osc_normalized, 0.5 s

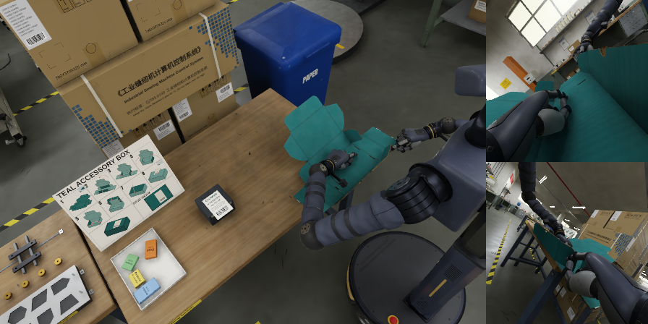R 335 -193 799, 24 58 -78, 41 66 63, 0, tips 33 78 94, 29 109 122, 6 40 64, -10 38 59, -22 38 54. L 445 11 784, 7 -43 -90, -12 89 -44, 0, tips 32 -79 92, 29 -110 121, 6 -40 64, -10 -37 58, -22 -37 54. Base. Camera -107 773 2047, 55 -28 -79, -60 -79 -14

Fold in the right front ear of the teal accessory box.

[0.161, 0.310, 0.160, -0.083, 0.151, 0.238, 1.00, 0.000, 0.000, 0.000, 0.000, 0.000, 0.000, 0.000, 0.000, 0.000, 0.000, 0.000, 0.000, 0.000, 0.000, 0.000, 0.000, 0.000, 0.000, 0.000, 0.000, 0.000, 1.00, -0.005, -0.001, -0.007, 0.000, 0.000, 0.000, 0.000, 0.000, 0.000, 0.000, 0.000, 0.000, 0.000, 0.000, 0.000, 0.000, 0.000, 0.000]
